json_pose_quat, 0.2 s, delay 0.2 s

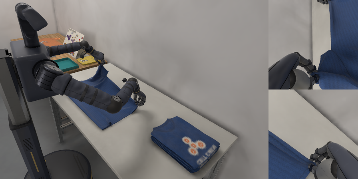R 630 -175 64, -17 -2 -98, 98 13 -17, 0, tips 18 46 121, 23 59 126, 4 55 124, -12 53 122, -28 54 109. L 571 312 207, 35 29 -89, -63 77 0, 0, tips 17 -44 122, 22 -57 125, 8 -53 123, -10 -43 56, -22 -42 51. Base. Camera -37 -1074 876, 49 70 -52, 83 -55 5
{"right": {"position": [0.630, -0.175, 0.064], "rotation": [0.059, -0.657, -0.749, 0.064], "gripper": 0.000, "thumb": [0.018, 0.046, 0.121], "index": [0.023, 0.059, 0.126], "middle": [0.004, 0.055, 0.124], "ring": [-0.012, 0.053, 0.122], "little": [-0.028, 0.054, 0.109]}, "left": {"position": [0.571, 0.312, 0.207], "rotation": [0.220, -0.327, 0.916, 0.078], "gripper": 0.000, "thumb": [0.017, -0.044, 0.122], "index": [0.022, -0.057, 0.125], "middle": [0.008, -0.053, 0.123], "ring": [-0.010, -0.043, 0.056], "little": [-0.022, -0.042, 0.051]}, "base": [0.000, 0.000, 0.000]}

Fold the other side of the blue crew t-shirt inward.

{"right": {"rotation": [0.057, -0.658, -0.748, 0.062], "thumb": [0.019, 0.068, 0.110], "index": [0.020, 0.040, 0.117], "middle": [0.004, 0.050, 0.121]}, "left": {"position": [0.570, 0.312, 0.208], "rotation": [0.222, -0.327, 0.915, 0.078], "thumb": [0.019, -0.070, 0.108], "index": [0.020, -0.040, 0.118], "middle": [0.005, -0.041, 0.117], "little": [-0.021, -0.041, 0.051]}}
